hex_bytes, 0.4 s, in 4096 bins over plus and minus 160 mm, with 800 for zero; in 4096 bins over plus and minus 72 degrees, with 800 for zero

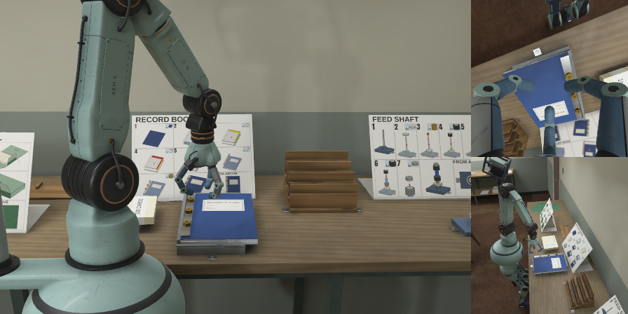R -81 515 1137, 0 100 1, -68 -1 74, 50, tips 0 -33 134, 29 17 133, -28 17 134. Base. Camera 683, 0 34 94, 100 -1 0

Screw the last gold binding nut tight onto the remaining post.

7E978777B800800800A54800800800800800800800800800800800800
